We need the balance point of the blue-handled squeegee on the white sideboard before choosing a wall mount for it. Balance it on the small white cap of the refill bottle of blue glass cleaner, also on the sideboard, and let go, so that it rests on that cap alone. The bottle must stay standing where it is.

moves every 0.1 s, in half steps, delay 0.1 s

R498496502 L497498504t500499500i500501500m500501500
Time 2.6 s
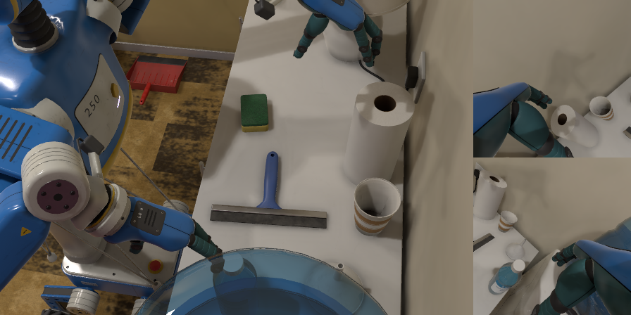C555 R469669322500600500598500482096t515488623i521606624m504606625e384660286 L532658404500600500402500518096t515512623i521394624m504394625e495638487

R490498497 L494508501t500489501i500512501m500512500
R477498488 L486524498i500513501
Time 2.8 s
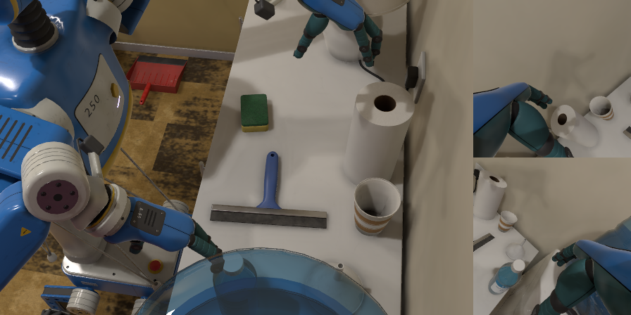C555 R469669322500600500598500482096t515488623i521606624m504606625e384660286 L532658405500600500402500517096t515511623i521396625m504394625e495638487

R461498476 L475548492t500486501i500513501m500512500
R449496464 L467566489500498500500t500487500i500512500m500512500
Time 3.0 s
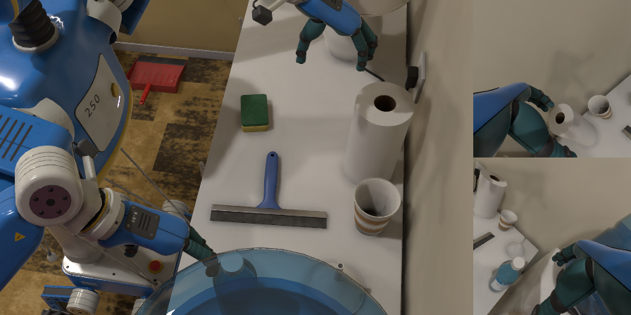C555 R467669320500600500598500482096t515488623i521606624m504606625e383663285 L531662404500600500402500517081t515502624i521406625m504404625e496639488

R440496456 L462582486t500487500i500511500m500512500
R438496454 L458592483500496500500t500488500i500510500m500512500
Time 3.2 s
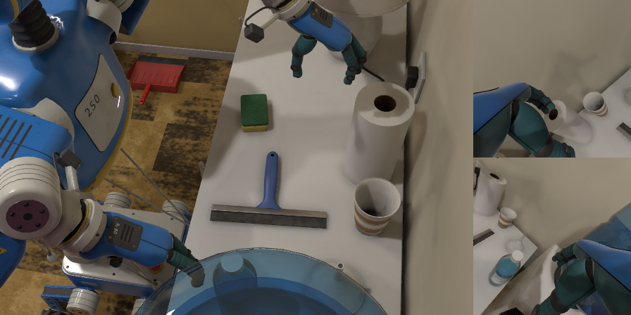C555 R461669316500600500598500483096t515488623i521606624m504606625e381669285 L527669402500600500401500517067t515494624i521414626m504411625e497642488

R438498456e468548509 L456600483t500495500i500502500m500501500
R443498461e455530513 L458600485500496500500t501482498i500511499m500505499e512536486
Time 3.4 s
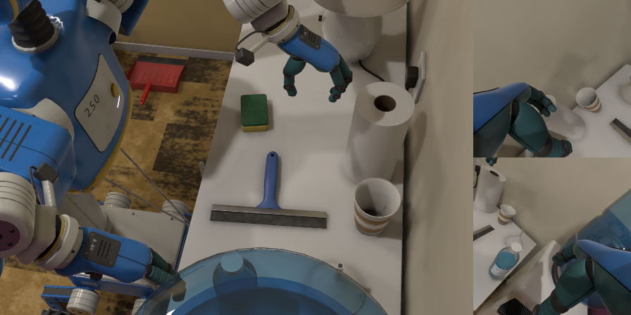C555 R455669311501600500598500483096t515488623i521606624m504606625e379676285 L523679400500600500401500515053t515487624i521419626m504418625e498646487

R449496466e453516515 L457604487t500497500i500503500m500504500
R456496471e455510515 L457602487498496500500t500493499i500506499m500505499
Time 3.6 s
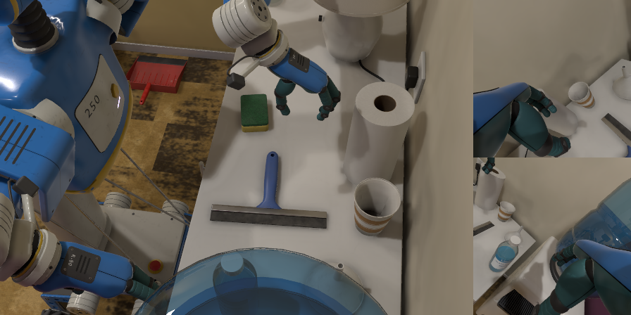C555 R450669307500600500598500483096t515488623i521606624m504606625e375680287 L519690399500600501401500514044t516480624i521423625m504419625e499650486

R465498478e461504514 L460602486498496500500t499505500i500498500m500503500
R472496484e470502512 L464604486500496500500t499504500m500501500
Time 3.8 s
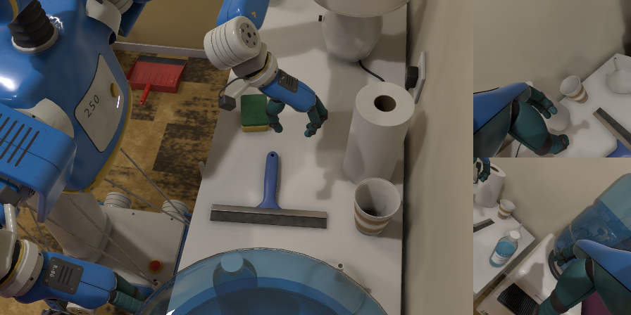C555 R446669304500600500598500483096t515488623i521606624m504606625e370681288 L515701397500600500401500513040t516479624i521425625m504422625e501654485

R481496489 L465606489
L467604489500498500500
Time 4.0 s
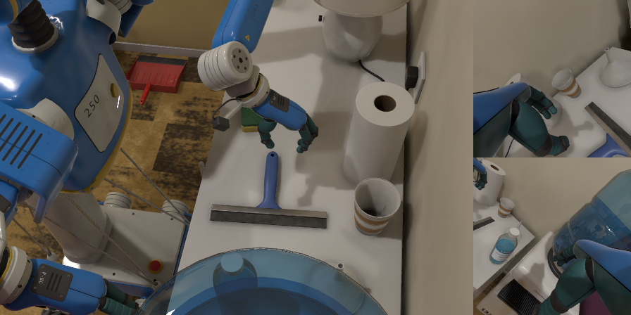C555 R443669302500600500598500482096t515488623i521606624m504606625e367681290 L511712395500600500401500512044t515482624i521423625m504423625e502659482

L471600490498496500500
L477590492
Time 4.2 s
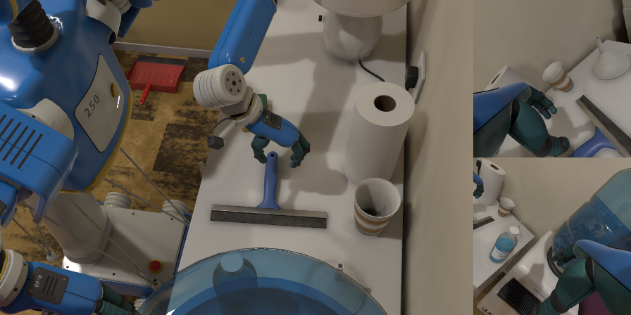C555 R443669302500600500598500483096t515488623i521606624m504606625e366682290 L508722394500600500401500511045t515483624i521423625m504423625e503666479

L483580495e500546484
L486568498500500500500e498536484
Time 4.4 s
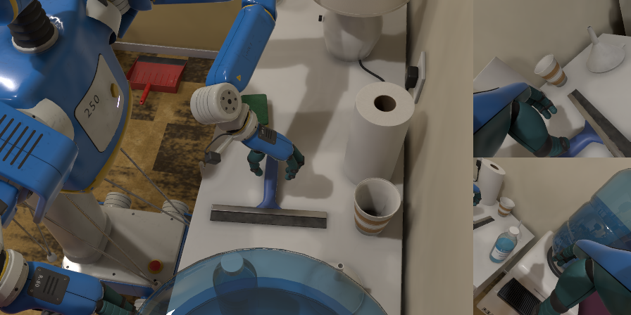C555 R443669302500600500598500482096t515488623i521606624m504606625e366682290 L506732393500600500400500510045t515483624i521423625m504423625e503672477

L490558498e498532488
L492548499
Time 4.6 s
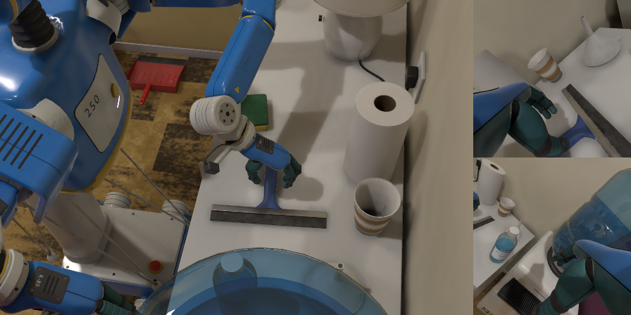C555 R443669302500600500598500482096t515488623i521606624m504606625e366682290 L505739393500600500400500510045t515483624i521423625m504423625e503676475

L494530501
L498510502
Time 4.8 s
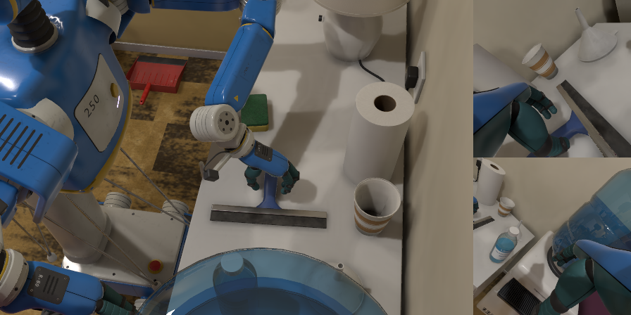C555 R443669302500600500598500483096t515488623i521606624m504606625e366682290 L504744392500600500401500510045t515483624i521423625m504423625e503679474

hold
hold
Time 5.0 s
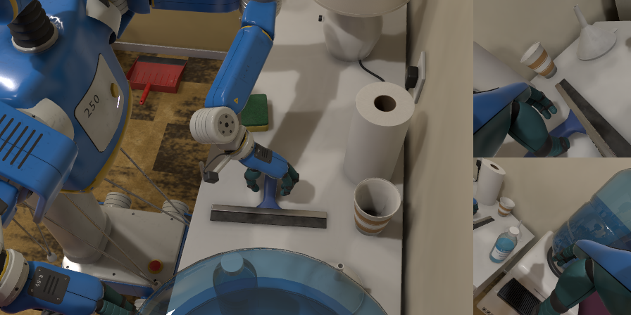C555 R443669302500600500598500483096t515488623i521606624m504606625e366682290 L504744392500600500400500510045t515483624i521423625m504423625e503680474

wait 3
R497494504 L497494504
R497494506
hold
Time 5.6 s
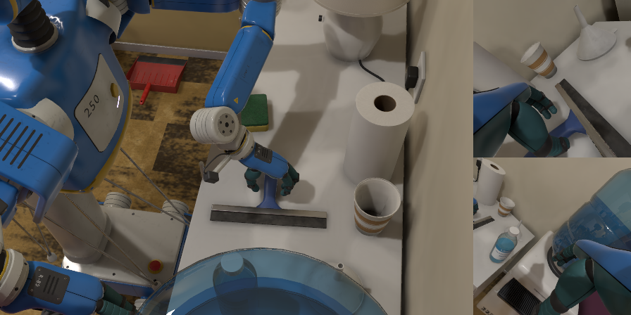C555 R443669302500600500598500483096t515488623i521606624m504606625e366682290 L504744392500600500400500510045t515483624i521423625m504423625e503680474

R497496504 L499498504
hold
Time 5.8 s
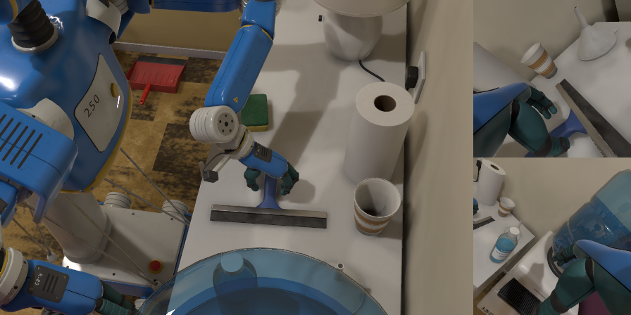C555 R443669302500600500598500482096t515488623i521606624m504606625e366681290 L504744392500600500400500510045t515483624i521423625m504423625e503680474

hold
L498514502t500498500i500501500
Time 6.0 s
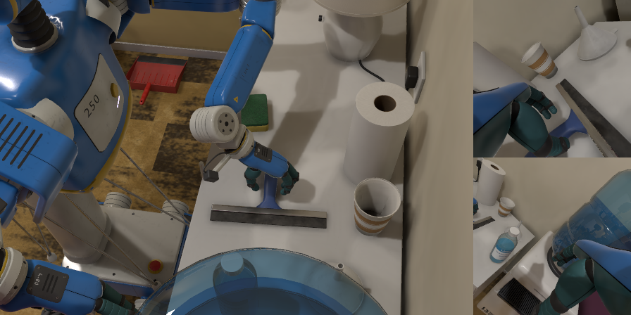C555 R443669302500600500598500482096t515488623i521606624m504606625e366681290 L504744393500600500400500510045t515483624i521423625m504423625e503680475

L500530502t501490499i500506499m500503499
L500536502t501497500i500502500m500501500
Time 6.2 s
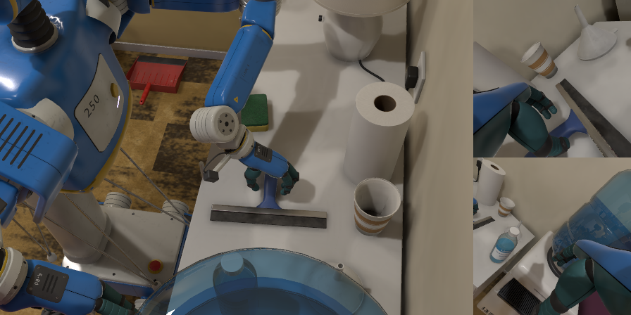C555 R443669302500600500598500483096t515488623i521606624m504606625e366681290 L504745393500600500400500510045t515483624i521423625m504423625e503680474

L500528502t501489498i500507499m500504499
L497516504t500499500i500500501m500500501
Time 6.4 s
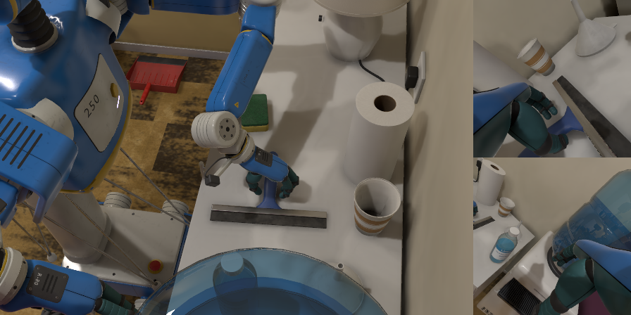C555 R443669302500600500598500483096t515488623i521606624m504606625e366681290 L504749393500600500400500510037t515478624i521427625m504424624e502683474

Lt500491499i500506499m500503500
Lt500501501i500500501m500500501
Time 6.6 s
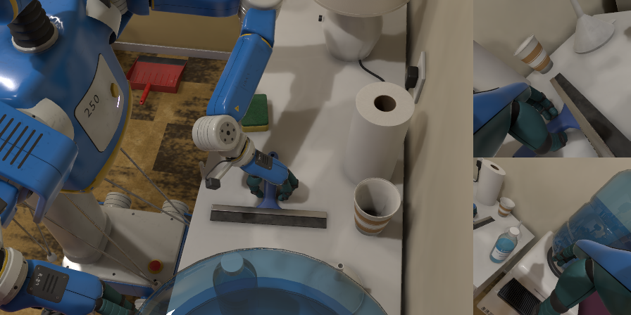C555 R443669302500600500598500483096t515488623i521606624m504606625e366681290 L504751393500600500400500510032t516474623i521429625m504426624e502684474

Lt499500501i500504500m500504500
Lt499500501m500504500
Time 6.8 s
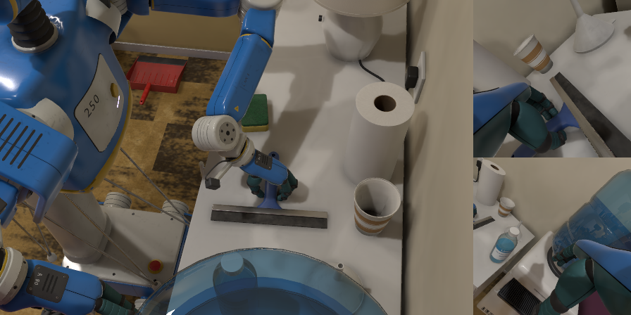C555 R443669302500600500598500483096t515488623i521606624m504606625e366681290 L504751393500600500400500510030t516473623i521430625m504426625e502684474

Li500505500m500505500
Lt500497500i500504500m500504500
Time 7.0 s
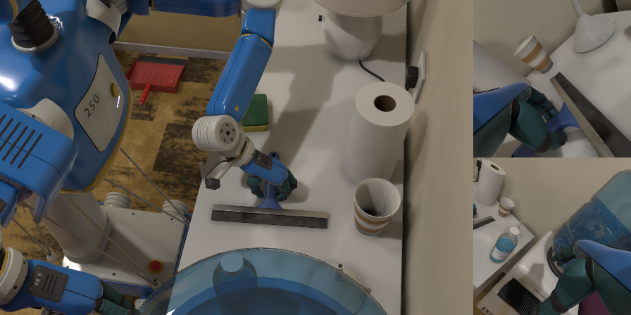C555 R443669302500600500598500483096t515488623i521606624m504606625e366681290 L504751393500600500400500510029t515474624i521432625m504428625e502684474

Lt500497500i500499500m500504500
Lt500501500i500499500m500505500
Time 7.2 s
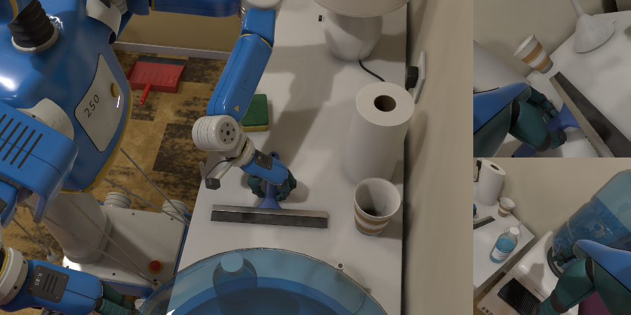C555 R443669302500600500598500483096t515488623i521606624m504606625e366681290 L504751393500600500400500510025t515473624i521433625m504431625e502684474

Li500501500m500499500
Lt501492498i500507499m500502499
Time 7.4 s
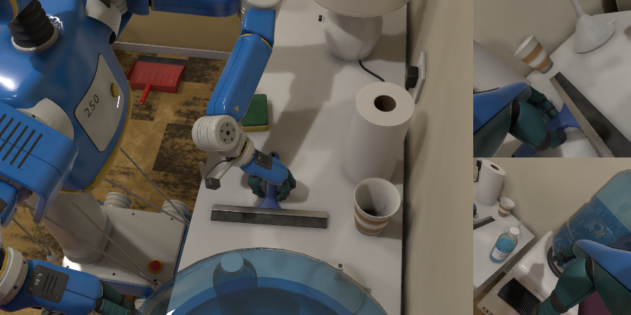C555 R443669302500600500598500483096t515488623i521606624m504606625e366681290 L504751393500600500400500510025t515472624i521433625m504432625e502684474

Lt502481495i500512497m500504498
Lt502476492i499515495m500507497
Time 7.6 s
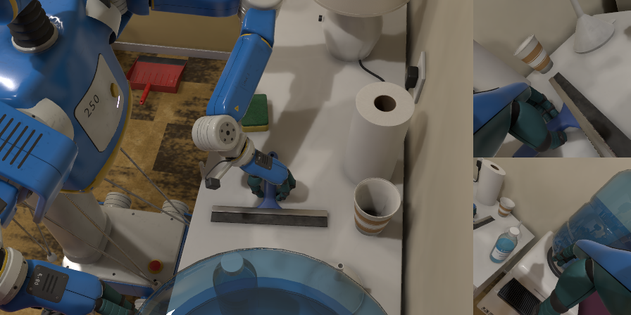C555 R443669302500600500598500483096t515488623i521606624m504606625e366681290 L504751393500600500400500510026t515474624i521433625m504433625e502684474

Lt502478493i499515495
Li499516495m500508498
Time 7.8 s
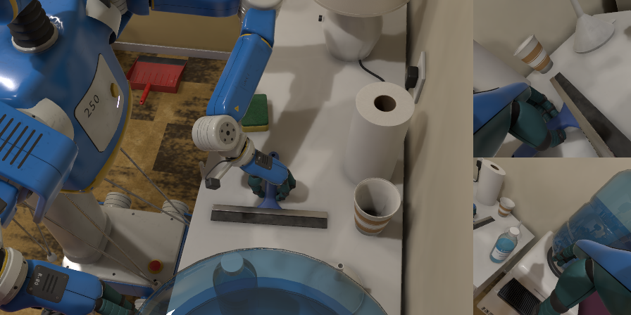C555 R443669302500600500598500482096t515488623i521606624m504606625e366681290 L504751393500600500400500510021t515470624i521435625m504433625e502684474

hold
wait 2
L500484502
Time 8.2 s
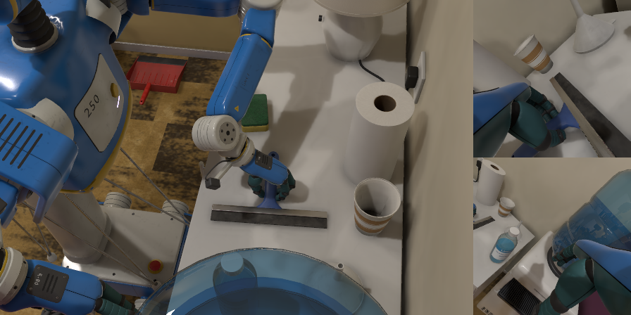C555 R443669302500600500598500483096t515488623i521606624m504606625e366681290 L504751393500600500400500510021t515471624i521435625m504434625e502684474

L498466500e504478499
L498446498e505466495
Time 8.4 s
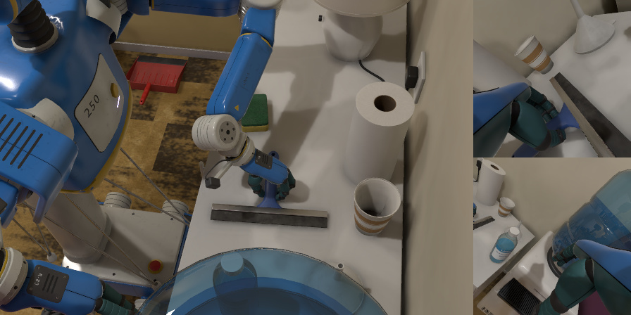C555 R443669302500600500598500483096t515488623i521606624m504606625e366681290 L505750393500600500400500510021t515471624i521435625m504434625e502684474

L497432495e503462490
L494418485e504460486
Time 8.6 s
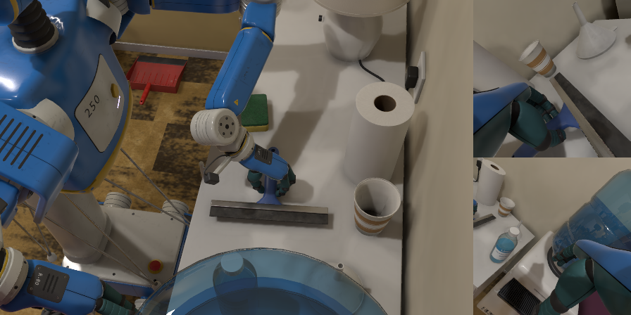C555 R443669302500600500598500482096t515488623i521606624m504606625e366681290 L504744392500600500400500510021t515471624i521435625m504434625e503681474

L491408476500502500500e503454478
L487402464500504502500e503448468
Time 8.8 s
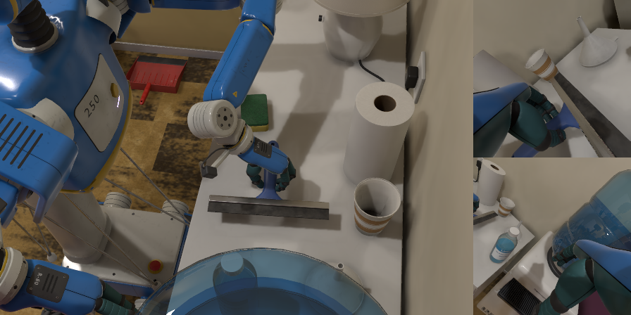C555 R443669302500600500598500483096t515488623i521606624m504606625e366681290 L504736390500600500401500510021t515471624i521435625m504434625e503677473

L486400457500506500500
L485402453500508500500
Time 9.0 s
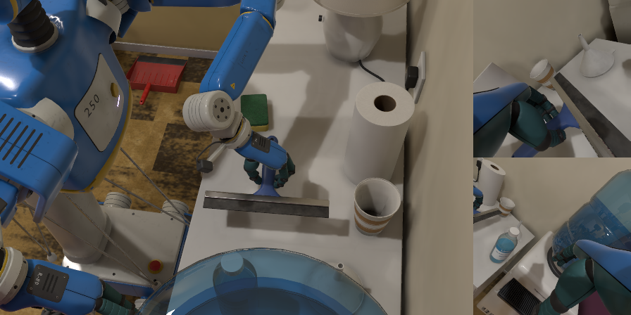C555 R443669302500600500598500483096t515488623i521606624m504606625e366681290 L503726386500600500401500512020t515470624i521436625m504434625e503671471

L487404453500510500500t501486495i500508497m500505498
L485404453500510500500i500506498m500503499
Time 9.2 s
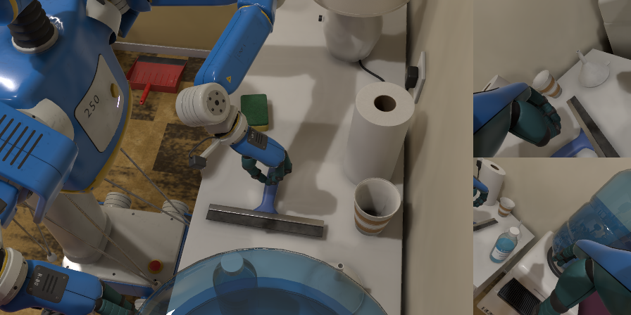C555 R443669302500600500598500482096t515488623i521606624m504606625e366681290 L501716381500600500401500515000t516456620i521446622m504440623e503666466

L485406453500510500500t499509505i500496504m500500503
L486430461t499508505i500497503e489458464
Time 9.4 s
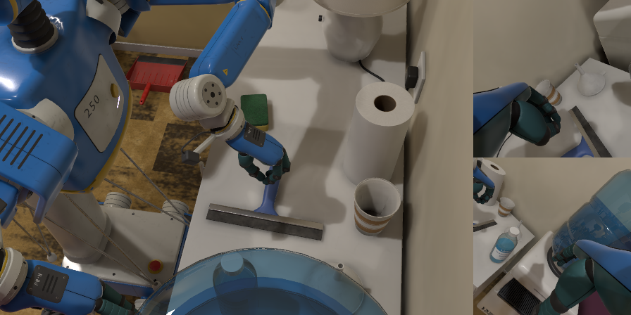C555 R443669302500600500598500482096t515488623i521606624m504606625e366681290 L500707376500600500402500518000t516455620i521445623m504442622e502662462

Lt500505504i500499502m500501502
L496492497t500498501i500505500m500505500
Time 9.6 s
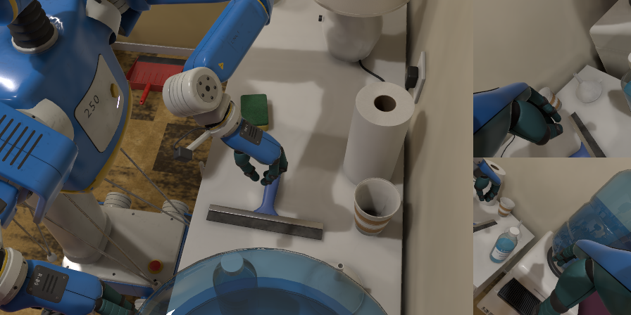C555 R442669302500600500598500483096t515488623i521606624m504606625e366681290 L499701372500600500402500520005t515462624i521443625m504441625e501657458

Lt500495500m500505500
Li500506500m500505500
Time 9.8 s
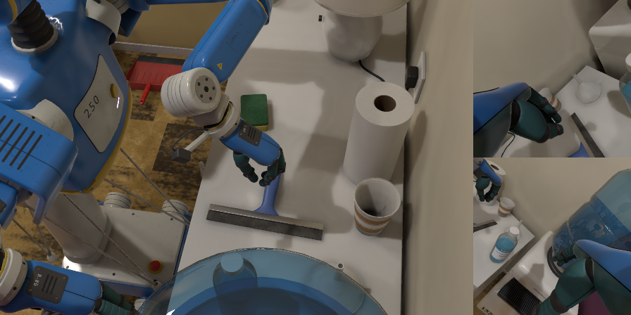C555 R442669302500600500598500483096t515488623i521606624m504606625e366681290 L499701372500600500402500520001t515460624i521445626m504444625e501656458

L499506508t500513500i500488500m500490500
L502522514t501524500i501474501m500481500
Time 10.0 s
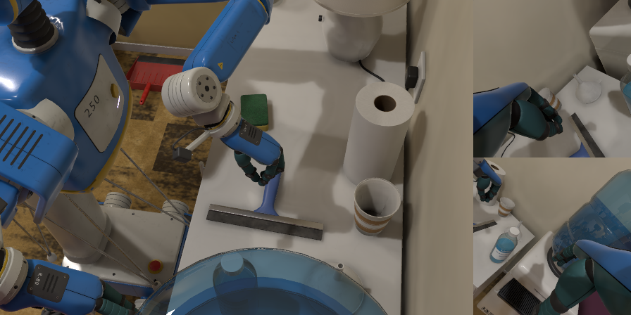C555 R443669302500600500598500483096t515488623i521606624m504606625e366681290 L499701372500600500402500520000t515459625i521447626m504446625e501656458

L504544525t500523500i500478500
L509564536i500486499m500486500
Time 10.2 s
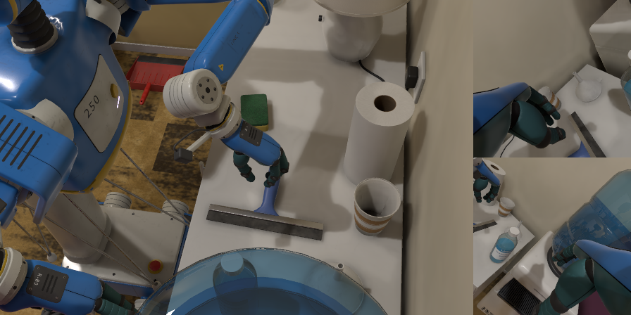C555 R442669302500600500598500483096t515488623i521606624m504606625e366681290 L499704374500600500402500520026t515474625i521431627m504433625e501657459

L511582544500502500500
L513594549
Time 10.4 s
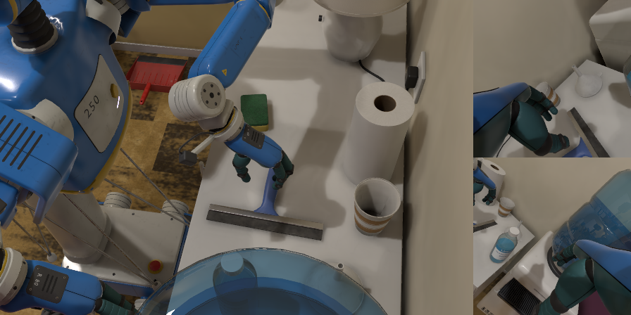C555 R443669302500600500598500483096t515488623i521606624m504606625e366681290 L501711377500600500402500520042t515482625i521424626m504426625e502661462

L511598546m500498500e506548541
L508592540
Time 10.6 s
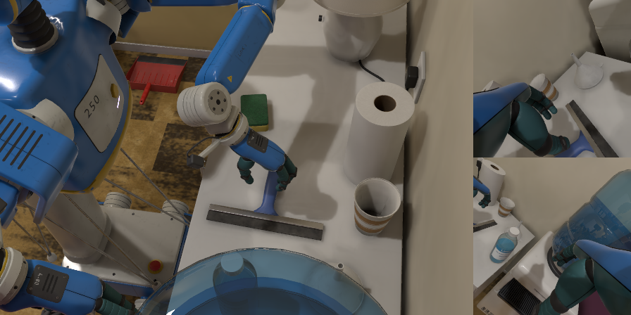C555 R443669302500600500598500483096t515488623i521606624m504606625e366681290 L502721382500600500402500521045t515483625i521423626m504423625e503667467

L507584533
L504574525498502500500
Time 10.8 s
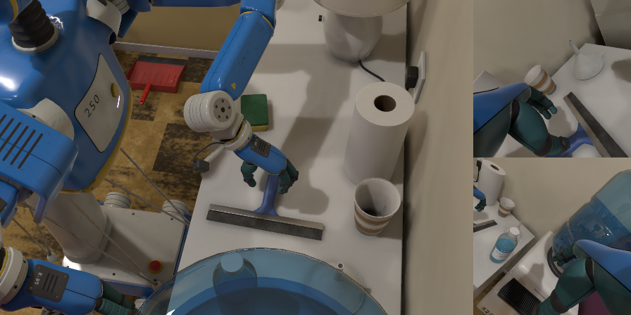C555 R443669302500600500598500483096t515488623i521606624m504606625e366681290 L503731386500600500402500521045t515483625i521423625m504423625e503671470

L503562519
L502550512
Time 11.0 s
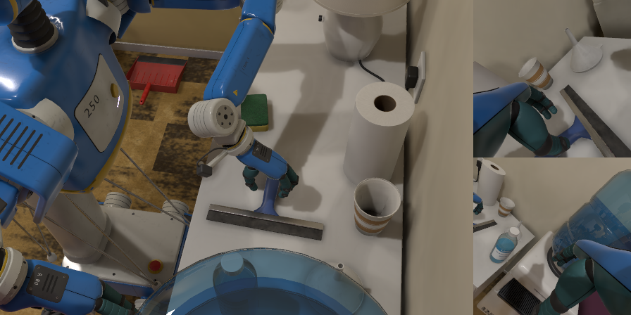C555 R443669302500600500598500483096t515488623i521606624m504606625e366681290 L503738388500600500402500522045t515483625i521423625m504423625e503676473

L501536508
hold
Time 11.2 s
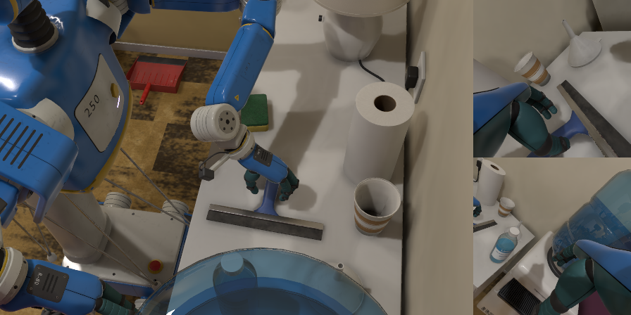C555 R443669302500600500598500483096t515488623i521606624m504606625e366681290 L504742389500600500402500522045t515483625i521423625m504423625e503679474

hold
hold
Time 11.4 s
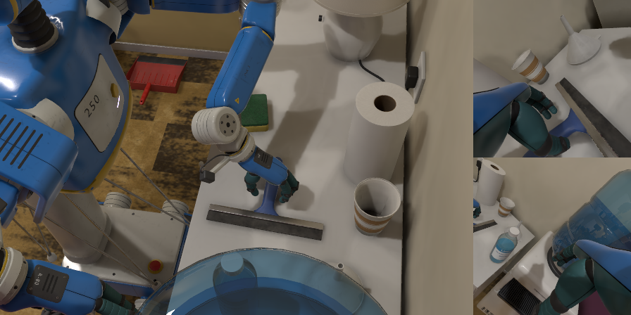C555 R443669302500600500598500483096t515488623i521606624m504606625e366681290 L504745389500600500402500522045t515483625i521423625m504423625e503681475

L498512502t500496500i500502500m500501500e499502492
L500526502502500498500t501488498i500507499m500504499
L500532502t501495499i500503499m500502499
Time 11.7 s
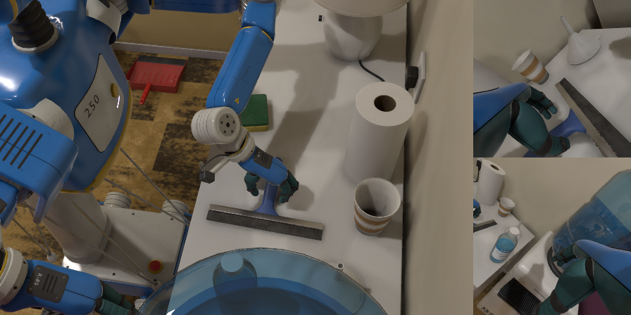C555 R443669302500600500598500482096t515488623i521606624m504606625e366681290 L504746389500600500402500522045t515483625i521423625m504423625e503681474

L498524502t501487498i500508499m500505499
L498514502t500504501i500499501m500502501
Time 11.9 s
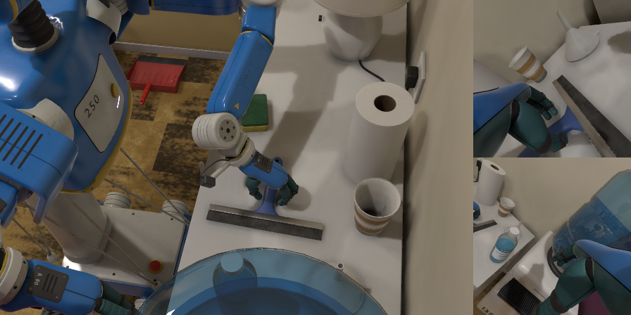C555 R443669302500600500598500482096t515488623i521606624m504606625e366681290 L504748389500600501402500522036t515477624i521427625m504425625e502682473

Lm500501501
hold
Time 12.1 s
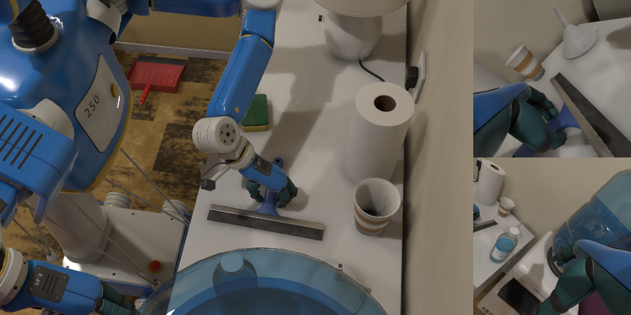C555 R443669302500600500598500482096t515488623i521606624m504606625e366681290 L504751389500600501402500522028t516472623i521430625m504427625e502684473

Lt500496500i500505500m500505500
Lt500495500
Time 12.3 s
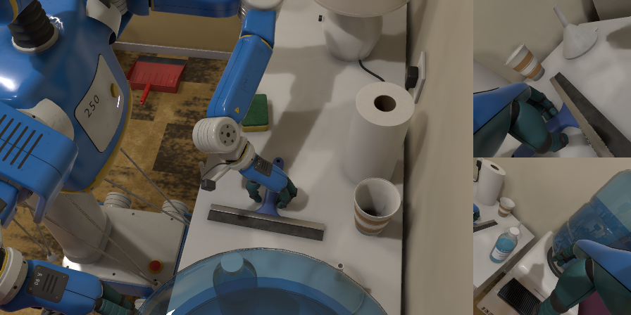C555 R443669302500600500598500482096t515488623i521606624m504606625e366681290 L504751389500600501402500522035t515478624i521428626m504427625e502684473

Lt500495500i500506500m500505500
Lt500496500i500506500m500505500
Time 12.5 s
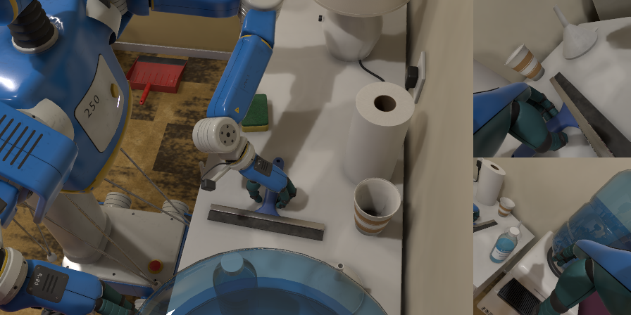C555 R443669302500600500598500483096t515488623i521606624m504606625e366681290 L504751389500600501402500522029t516475624i521431626m504431625e502684473

Lt500496500i500506500m500505500
Lt499500500i500501500m500503500
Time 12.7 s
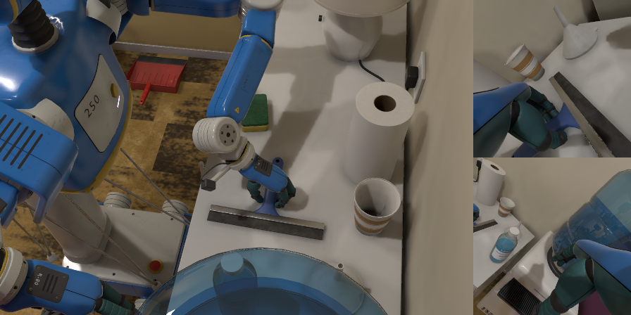C555 R443669302500600500598500483096t515488623i521606624m504606625e366681290 L504751389500600501402500522025t516473625i521434626m504433626e502684473

Lt500490498i500506498m500502499
Lt501480494i499512496m500505498
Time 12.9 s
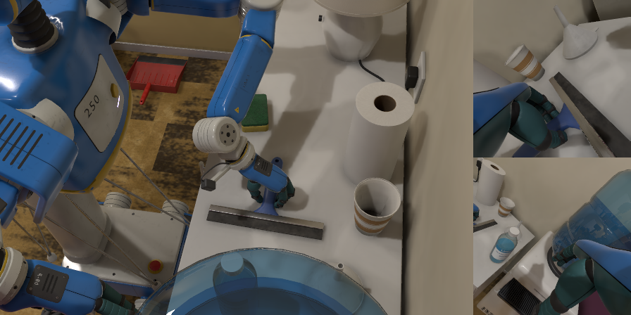C555 R443669302500600500598500483096t515488623i521606624m504606625e366681290 L504751389500600501402500522024t515474625i521435626m504434626e502684473

Lt503473490i499517494m500508496
hold
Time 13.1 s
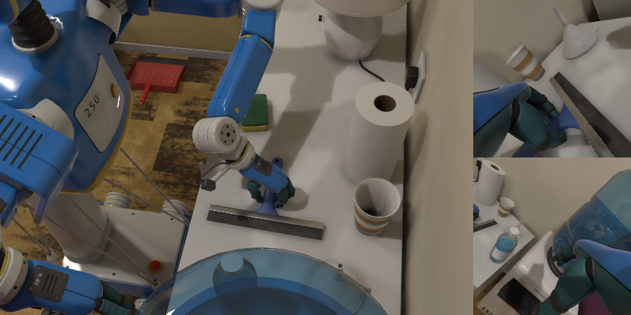C555 R443669302500600500598500483096t515488623i521606624m504606625e366681290 L504751389500600501402500522022t515472625i521436626m504434626e502684473

Lt503474490i499518493m500510496
Lt502475491
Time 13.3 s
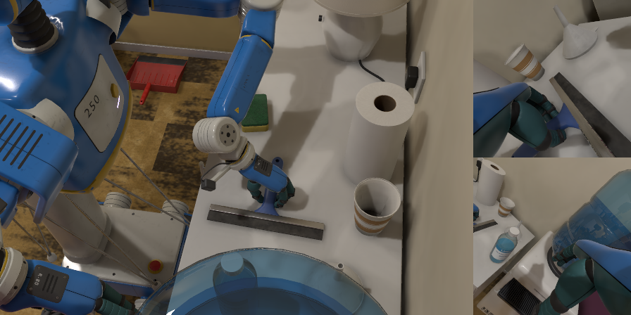C555 R443669302500600500598500483096t515488623i521606624m504606625e366681290 L504751389500600501402500522021t515471624i521436626m504434625e502684473

hold
hold
